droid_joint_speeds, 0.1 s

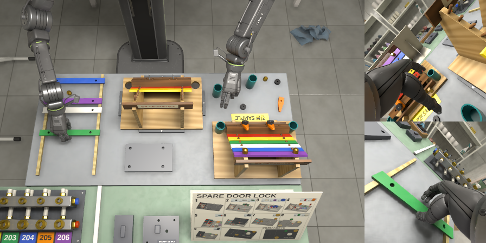R joints 34 30 -40 67 28 -49 26, 621 -260 32, 0 0 -100, 100 -1 0, 31, tips 13 18 104, 20 62 106, 5 62 105, -8 34 55, -18 33 50. L joints 90 76 -120 104 47 -23 46, 513 371 152, 10 0 -100, -98 20 -10, 81, tips 13 11 103, 20 -89 104, 6 -90 105, -8 -33 56, -18 -33 50. Torso joints 822. Base. Camera 1010 196 1246, -34 1 -94, 1 100 0

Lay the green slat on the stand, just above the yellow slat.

[0.03, 0.01, -0.08, -0.04, 0.02, 0.05, 0.04, 0.58, 0.000, 0.000, 0.000, 0.000, 0.000, 0.000, 0.000, 0.000, 0.000, 0.000, 0.000, 0.000, 0.000, 0.000, 0.000, 0.00, 0.00, 0.00, 0.00, 0.00, 0.00, 0.00, 0.00, 0.000, 0.000, 0.000, 0.000, 0.000, 0.000, 0.000, 0.000, 0.000, 0.000, 0.000, 0.000, 0.000, 0.000, 0.000, -0.001, 0.000, 0.000, 0.00]
